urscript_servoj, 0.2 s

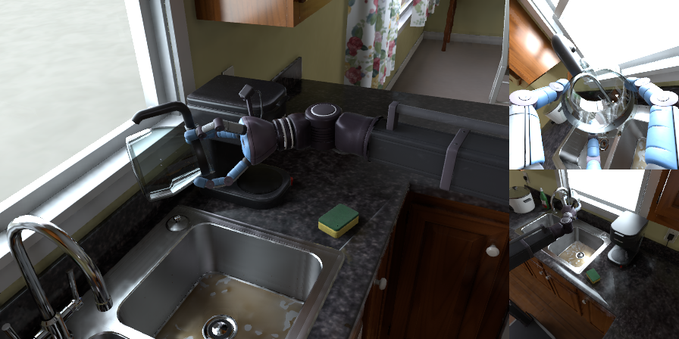R joints -82 111 111 87 -47 66, -18 848 1287, -63 77 -4, 37 25 -89, 91, tips 0 -49 146, 48 31 147, -49 26 147. Torso joints 818. Camera -589 401 1705, 73 41 -55, 46 -89 -6
servoj([-1.4377, 0.111, 0.111, 1.5145, -0.8188, 1.1479])
rq_move(91)
set_thumb([0.000, -0.049, 0.146])
set_index([0.048, 0.031, 0.147])
set_middle([-0.049, 0.026, 0.147])
set_torso([0.818])

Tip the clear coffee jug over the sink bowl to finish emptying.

servoj([-1.4379, 0.112, 0.112, 1.5127, -0.8188, 1.1498])
rq_move(117)
set_thumb([0.000, -0.013, 0.135])
set_index([-0.001, -0.001, 0.126])
set_middle([0.002, -0.001, 0.126])
set_torso([0.832])
